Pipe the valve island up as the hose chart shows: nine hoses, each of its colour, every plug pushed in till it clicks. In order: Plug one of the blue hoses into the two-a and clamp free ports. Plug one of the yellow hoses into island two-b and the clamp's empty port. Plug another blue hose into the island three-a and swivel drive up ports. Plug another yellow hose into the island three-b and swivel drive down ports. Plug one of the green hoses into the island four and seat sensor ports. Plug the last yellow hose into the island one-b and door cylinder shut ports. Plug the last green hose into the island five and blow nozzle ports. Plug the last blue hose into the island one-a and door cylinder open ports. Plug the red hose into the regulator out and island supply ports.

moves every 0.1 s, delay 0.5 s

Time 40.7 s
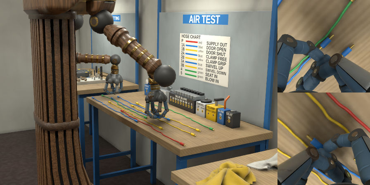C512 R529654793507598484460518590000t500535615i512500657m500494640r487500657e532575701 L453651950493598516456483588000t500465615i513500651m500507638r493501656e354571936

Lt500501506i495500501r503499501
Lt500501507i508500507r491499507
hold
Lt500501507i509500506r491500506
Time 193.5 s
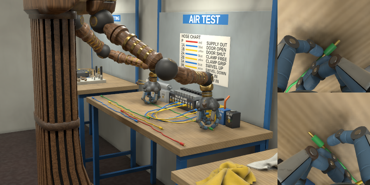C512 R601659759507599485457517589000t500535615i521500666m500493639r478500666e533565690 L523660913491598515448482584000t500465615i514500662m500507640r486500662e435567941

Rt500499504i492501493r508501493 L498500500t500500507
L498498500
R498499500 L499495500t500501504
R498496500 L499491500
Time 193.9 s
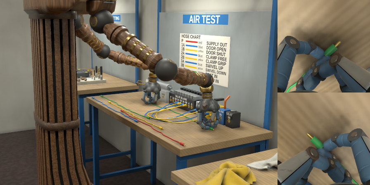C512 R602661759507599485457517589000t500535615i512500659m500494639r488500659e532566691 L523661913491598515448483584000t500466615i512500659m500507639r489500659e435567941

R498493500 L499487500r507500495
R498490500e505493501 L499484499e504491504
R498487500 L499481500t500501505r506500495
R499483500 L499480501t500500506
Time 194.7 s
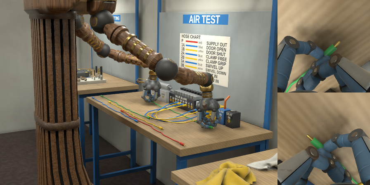C512 R601659758507599485457517589000t500534615i512501658m500493639r488501658e533564690 L523656913491598515448483584000t500465615i512499659m500507639r489500659e434564942

hold
L499499500
hold
hold
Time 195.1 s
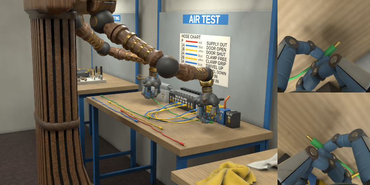C512 R601652759508599485457517589000t500534615i511501657m500493639r488501657e534561688 L523651913491598515448483584000t500465615i512499659m500506640r489499659e434562944

L498499500
R495498498 L495499498
R491497496 L490498495
R484496493 L483496490
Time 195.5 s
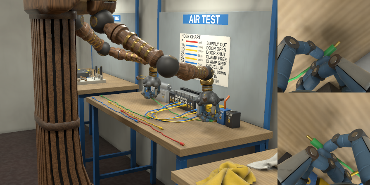C512 R601651758507599485457517589000t500534615i511501657m500493639r488501657e534561688 L523651913491598515448482584000t500465615i512499659m500506640r489499659e434562944

R477494489 L477494487
R471493486 L471493484
R467493485e485498479 L467493481e483502505
R466493484 L466493481e483501505
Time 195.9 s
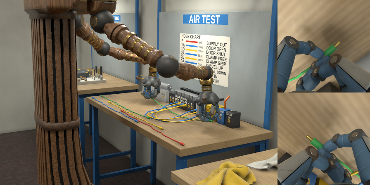C512 R600650758507599485457517589000t500534615i511501657m500493639r488501657e533561687 L522650913491598515448482584000t500465615i512499659m500506639r489499659e434562944

R466492484 L466493482e483502503
R466492484 L466493481
R466493484 L466493480
R466493484 L466492481
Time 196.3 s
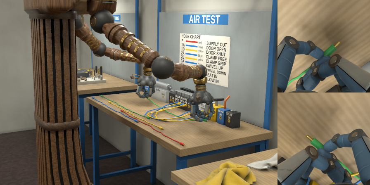C512 R590648753508599485457517589000t500534615i511501657m500493639r488501657e527561680 L511648906491598515448483584000t500465615i512499659m500506640r489499659e427564945

R467492484 L467492481
R467491484 L468491482
R468490484 L468490483e489498503
R470489484 L469488484e497484509
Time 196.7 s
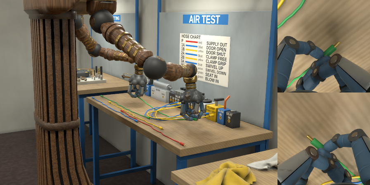C512 R575645746508598485457517589000t500534615i511501657m500493639r488501657e518560669 L496645898492598515448483584000t500465615i512499659m500507639r489499659e418565947

R472487485 L471486486e500480511
R473486486e487485485 L473486486e497489506
R475486487e496472484 L475486486499501501500e500486507
R481486490499498501500e499472487 L486486489499503502500e514478510
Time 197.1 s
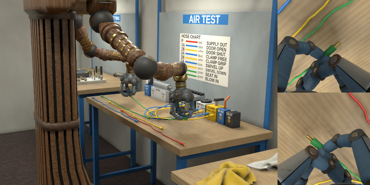C512 R560642740508599485457517589000t500534615i511501657m500493639r488501657e507559660 L482641890492598515448483584000t500465615i512499659m500506640r489499659e410566948

R489487494499495501500e500481492 L499488492499506502500e523480506
R502490501500491501500 L517490496499510503500e529486502
R514491506500488500500 L530490500499514503500
R522492511500486500500 L539491502499516503500
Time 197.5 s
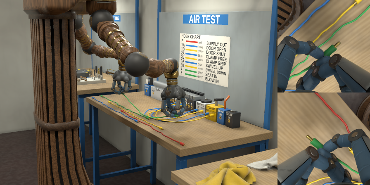C512 R548636733508598485457517589000t500534615i511501657m500493639r488501657e498554652 L469635883492599515448483584000t500465615i512499659m500507639r489499659e408561951

R527492514500484500500 L543492502499517503500
R530492515500483500500 L544493502499517503500
R530492515500483500500 L544493500499517503500
R529493515500483499500 L543495496500517502500
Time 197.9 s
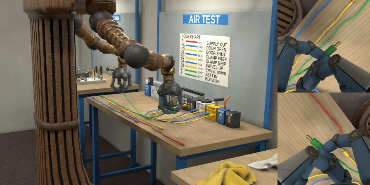C512 R546631732510598485449518584000t500534615i511501657m500493639r488501657e498545648 L472630880491598516460482590000t500465615i512499659m500506640r489499659e416553954

R530494514500483499500 L543498491500517502500
R531496514500483499500 L543501484501517502500
R531499514500483499500 L543503480501517502500
R533502513500483499500 L543505478501518502500
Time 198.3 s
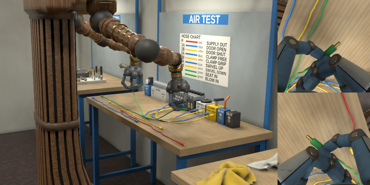C512 R559628738512598487429518569000t500534615i511501657m500493639r488501657e509539652 L491627881489598517485482597000t500465615i512499659m500507639r489499658e434546951

R534504513501483499500 L543505478501518502500e544493469
R533505513501483498500 L542505477502517501500e542492467
R533506512501483498500 L542505477501517501500e539494465
R533507512500483499500 L543505477501517501500
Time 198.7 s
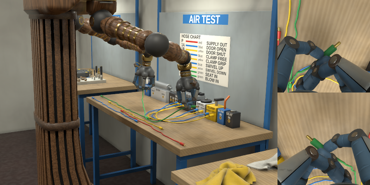C512 R573627744515598490414518548000t500534615i511501657m500493639r488501657e519533658 L511627875489597520512481597000t500465615i512499659m500506640r489499658e453542943

R532507512500483499500 L543505478501517501500
R528509511501483499500 L540507479501518502500
R524511509501483498500 L537509480502518501500
R517515506500483498500 L531512482502518501500
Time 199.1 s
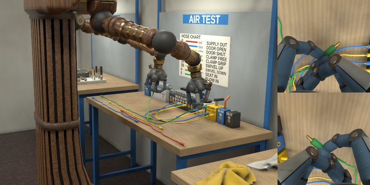C512 R589629749518598495405519524000t500534615i511501657m500493639r488501657e527531664 L531629865490596525538480590000t500465615i512499659m500506640r489499658e472539929

R511519504500483499500 L525517486502517501500
R507521503501483499500 L519522489503517500500
R505521502501483499500 L514525491503518500500
R503519501500485499500e503507507 L510524492502516500500
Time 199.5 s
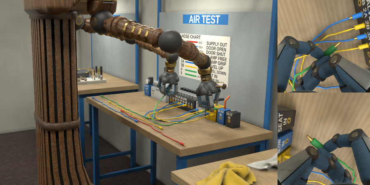C512 R604634754519598500402519498000t500534615i511501657m500493639r488501657e534531671 L550633854493595529562481577000t500465615i512499659m500507639r489499658e487538912

R503516501500488499500e504507508 L508521494502513499500
R502511501501491499500e503506506 L505515497501510499500
R500506501501494499500e502505504 L502509498501506500500
R500501500e501504503 L500503499500503499500
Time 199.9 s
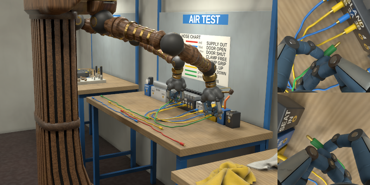C512 R609643756519598505406520472000t500534615i511501657m500493639r488501657e536534675 L561641848498594534580481557000t500465615i512499659m500506640r489499658e495540898

L499500500500501499500
hold
R498499501
R499499501t500500507m500496494 L499500501t500502502m500504494
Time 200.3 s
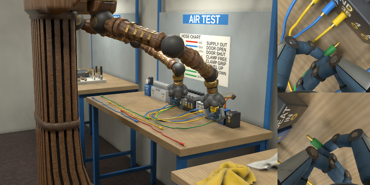C512 R611650756518598509412521457000t500534615i511501657m500493639r488501657e537536677 L565649845503593536589481541000t500465615i512499659m500507639r489499658e497543891

R502500502499500500500t500500506i494500496r506500496 L502501503499500500500t500502503
R505502504499499501500t500499503m500496494 L505502505499500501500t500501504
R509505507499499503500 L508503508499500502500t500500505i494499495
R513506508498499503500 L511504509498500503500t500500506
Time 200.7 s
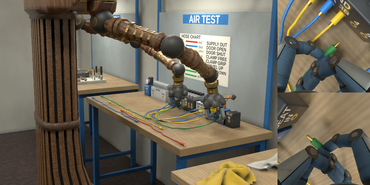C512 R611650757519598510413521456000t500534614i511501657m500493639r488501657e537537677 L565650845504593536590480540000t500465615i512499659m500506640r489499658e497543890

R513506508498499503500 L512505509498500503500
R511505507498499502500 L510504508499500502500
R508502506499499501500 L508502506499500501500
R505499504 L506499505
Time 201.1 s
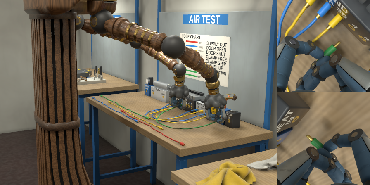C512 R613651758517598509413519455000t500535615i511501658m500493640r488501658e538537679 L567651846503593536590482540000t500465615i512499659m500507639r489499658e497544890

R504498503 L504498504
R503498503500500498500 L503498503501501498500
R503496502501500496500 L503498502502502496500
R502495501503500495500 L502497502503502494500
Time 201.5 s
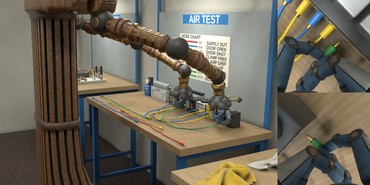C512 R619654761513599507413514453000t500534614i511501658m500493639r488501658e543539687 L573653850499594534591487540000t500465615i512499658m500506640r489499658e497545886

R502495502503500495500 L503496502502501495500
R503496503502500497500 L504497503501501497500
R504497504501500498500t500499504 L504498504
R504497504t500500505i496498497 L504498504501500499500
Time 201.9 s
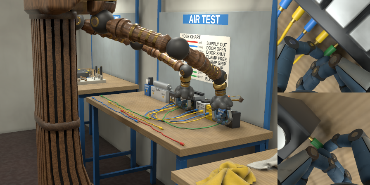C512 R621654762514599507413515453000t500534615i512501658m500493640r488501658e545540690 L575653851500594534591485540000t500465615i512498658m500506640r489499658e498546885

R503498503501500499500t500500506
R501498501501500498500 L500499501500500499500t500502503m500504494
R498498499t500500507r504498497 L498498501500500498500
R497498499e501499501 L497498500501500498500t500501504
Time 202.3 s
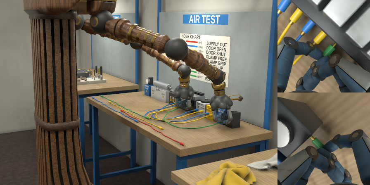C512 R623653762519598510414522454000t500534614i512503658m501493639r488503658e543540687 L577652851506593536591480537000t500465615i513496658m500506640r489497658e497545887

R497498500500500499500e502498502 Lt500501505i496500497r504501497
Lt500500506
L498498501t500501507
hold
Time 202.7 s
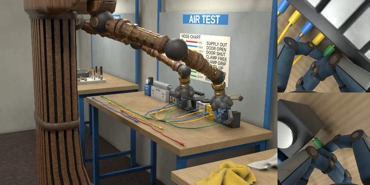C512 R624653763521597511415524454000t500535615i512504658m501493639r488503658e543541687 L577652852507593537590478537000t500465615i513497659m500506640r488497659e497545886

hold
L498499500
R498498500
L497499499
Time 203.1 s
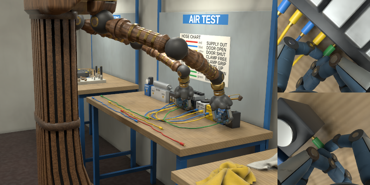C512 R623653763522597511415524454000t500535615i512503658m501494640r488503658e543540686 L577652852508592538590477537000t500465615i513497659m500506640r488497659e497545887

hold
R498498500
hold
hold
Lt500501506i505500503r495500503
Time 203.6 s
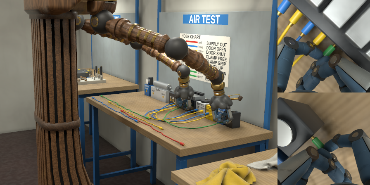C512 R623653763522597511415524454000t500535615i512502658m501494639r488502658e542540686 L577652852508592538590477537000t500465615i513497659m500506640r488497659e497545887

Lt500502503i506502504r494502504
Li505504503r494503504
Li497502500r500502502
L499499501t500501504i497500500r503500500
Li497499500m500504494r503500500
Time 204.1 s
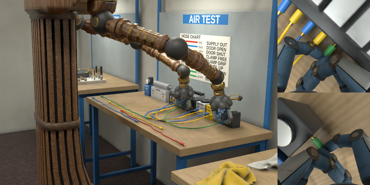C512 R623653763522597511415524454000t500536615i512502659m501494640r488502658e542539686 L577652852508592538590477537000t500465615i513498659m500506640r488498659e497545887

Lt500500505i497500500r503500500
Lt500500506i497500500r503500500
Li497500500
Lt500500507i497501500r503499500
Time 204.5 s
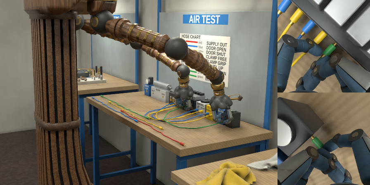C512 R623653763522597511415524454000t500536615i512502659m501493639r488502658e542539686 L577652851508592538590477537000t500466614i517500662m500507640r483500663e497545887

Li497501500
Lt500502503m500504494r503499500
Li497501500r503500500
Lr503501500
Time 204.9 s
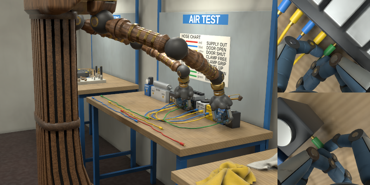C512 R623653763522597511415524454000t500535615i512502659m501494640r488502658e542539686 L577652852508592538590477537000t500465615i514500662m500507639r485500664e497545887

Rt500499506i505500502m499496494r495500502
Rt500498503i506498504m499496494r494499504
Ri506497504r494498504
Ri500498502r500498502
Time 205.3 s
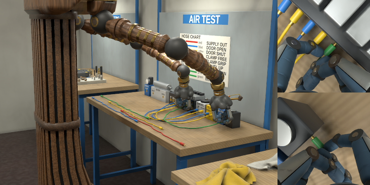C512 R623653763522597511415524454000t500536615i512502659m501494639r488502658e542540686 L577652852508592538590477537000t500465615i513500664m500506640r486499665e497545887

Ri497500500r503499500
Rt500499504i497501500r503500500
Rt500499505i497500500m500496494r503500500
Rt500500506i497500500r503500500
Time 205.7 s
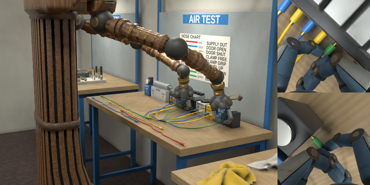C512 R623653763522597511415524454000t500535615i515502660m500494640r485501660e542539686 L577652851508592538590477537000t500466614i513500665m500507639r486499666e497545887

Rt500500507i497500500r503500500
Rt500500506i497500500r503501500
Rt500498503i497500500m500496494r503501500
hold
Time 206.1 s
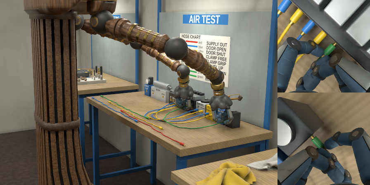C512 R623653763522597511415524454000t500534614i515500662m500493639r485500662e542539686 L577652851508592538590477537000t500466615i513500665m500507640r487499666e497545887

Ri497500500r503500500
R498499500t500500506i493499500m500492490r507499500 Lt500500507i493500500m500508489r503501502
R498498500501500498500t500500507m500492489 L498499500501501499500r505502501
R497497500502501497500i493499500r507499500 L497498500501501497500i493500499r507502499
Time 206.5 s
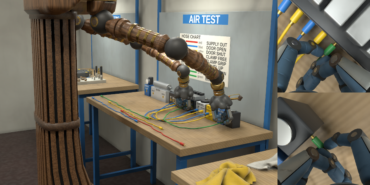C512 R623653763522597511415524454000t500535615i514500663m500494640r486500663e542539686 L577652851508592538590477537000t500466615i513500665m500507640r486499666e497545887

R496497500503501496500i493499500r508498500 L497498499502501496500t500500506i493501500r507502500
R496496500503500495500i493499500r507499500 L497497499503501495500t500501505i493501500r505502501
R496496499503500495500i496500501r504499501 L497496498503501495500r503501502
R496496499503501495500 L497497498502501495500
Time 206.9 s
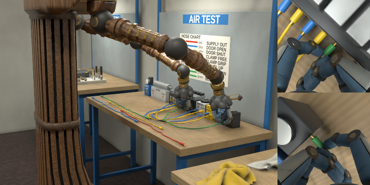C512 R623652762522597511415525454000t500534615i513500666m500492639r487500666e542539686 L577652851509592538590477537000t500466615i512499666m500507639r486499668e497545887

R496495500503501495500 L496497498502501495500e501496500
R496495500502500496500t500499505i512501507r488502507 L496496499502501495500
R496495500502500496500i516502508r484504508 L497496499502501496500t500500507i513498507r484497507
Rt500500506i516502507r484504507 Li516497508r484496507
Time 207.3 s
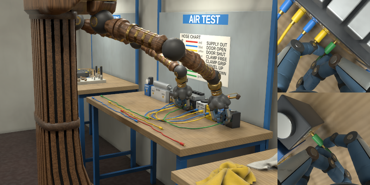C512 R622651762529595515416532455000t500534615i512499671m500493640r488499671e539540681 L576651851515590541589469534000t500466615i511500671m500507640r487501672e497544889

Rt500500507i506500503r494501503 Li516497508m500508489r484496507
Ri498499501m500492489r502498501 Lt500500505i505500504m500508488r498500501
Ri495499499r505498499 Lt500501505i499501502r505502499
R498499500 Li496503501m500508488r507502497
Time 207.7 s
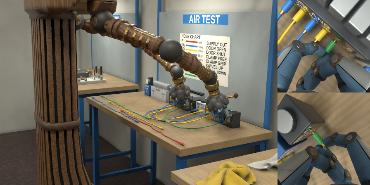C512 R621650762535592518418539457000t500534615i517500675m500492639r483500675e535541677 L576650850523587543587462532000t500466615i509501671m500508639r485501674e497542891

Rt500499505 Li495504500
Lt500500507i494504500
L499499501i499500500
Lr501501500
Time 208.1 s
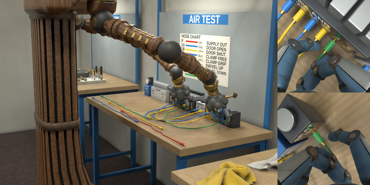C512 R621649762536591519419541458000t500535615i526500680m500492639r474501680e534542675 L575649850523587543587461531000t500465615i522498679m500507640r471498681e497542891

Rt500500506 Li503498499
Rt500500507m500492488
Lt500501505
Rt500500507 Li493499500r507500500
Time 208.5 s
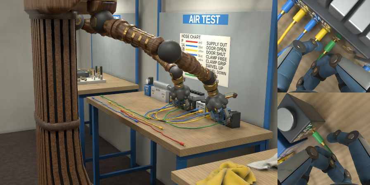C512 R621649762536591518419541458000t500534615i523500679m500492639r477500679e534542675 L575649850523587543587461531000t500465615i517503680m500508639r477499679e497542891

Li491499498
Rt500500505m500492488 Li490500497r508500499
Rt500499505 Lt500500506i488500494r511500496
Lt500500507i489500495r512500495
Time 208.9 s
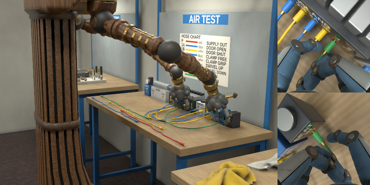C512 R621649762536591519419541458000t500534615i523500679m500492639r477500679e534542675 L576649850523587543587461531000t500465615i519501678m500507640r477500679e497542891

Li488500494r512500495
Rt500500506 Li487500493
Rt500500507 Li485500491
Lt500501505i485501490
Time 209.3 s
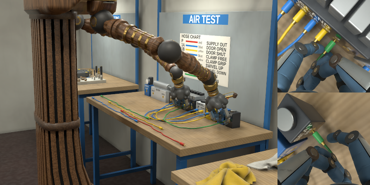C512 R621649762536591519419541458000t500535615i523500679m500492639r477500679e534542675 L576649850523587543587461531000t500466615i511500677m500508639r484500679e497542891

Li485501490
hold
Rt500499505
hold
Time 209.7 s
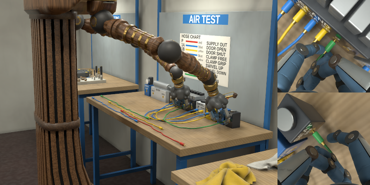C512 R621649762536591519419541458000t500534615i523500679m500492639r477500679e534542675 L576649850523587543587461531000t500465615i509500677m500507640r486500679e497542891

Ri493500499r507500499
Rt500500506i493500500
Ri492500499r508500499
Rt500500507i490500497r509500498
Ri489500496r510500497
Ri489500495r511500495
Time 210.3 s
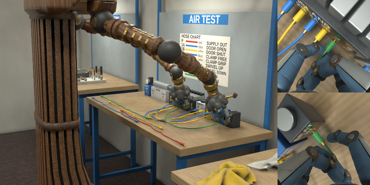C512 R621649762536591519419541458000t500534615i523500679m500492639r477500679e534542675 L576649850523587543587461531000t500466615i509500677m500508639r486500679e497542891

Ri488500494r512499494
Rt500499506i488500494r512499494
Rt500499505
hold
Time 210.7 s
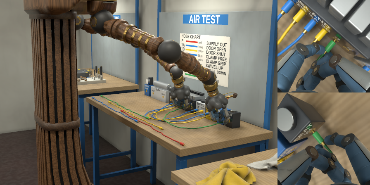C512 R621649762536591519419541458000t500535615i514500678m500492639r486500678e534542675 L576649850523587543587461531000t500466615i509500677m500508639r486500679e497542891

Rr512499493
Rt500500506
hold
hold
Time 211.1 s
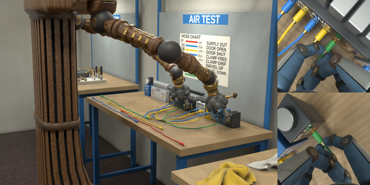C512 R621649762536591518419541458000t500535615i511500678m500492639r488500678e534542675 L576649850523587543587461531000t500466615i509500677m500508639r486500679e497542891

hold
R499499501
hold
hold
R501498501 L500499502
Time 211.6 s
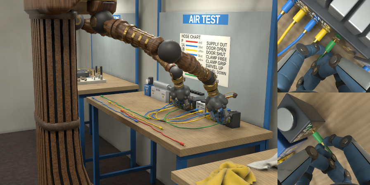C512 R621649762536591518419541458000t500535615i511500678m500492639r488500678e534542675 L576649850523587543587461531000t500466615i509500677m500508639r486500679e497542891

R503498502 L502498503
R505497503 L504497504
R507497504 L505497505
R508497505 L507497506
R508497506 L508497507
